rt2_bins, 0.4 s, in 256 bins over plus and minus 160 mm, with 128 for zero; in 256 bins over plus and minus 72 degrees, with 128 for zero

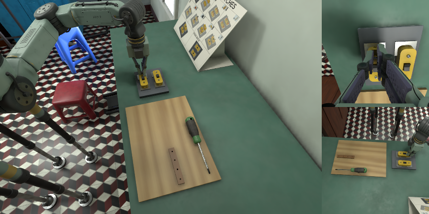R 617 210 56, 1 -1 -100, 100 8 1, 6. Camera 651 -358 552, 5 58 -81, 99 -11 -2

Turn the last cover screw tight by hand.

0 128 128 128 128 128 127 255
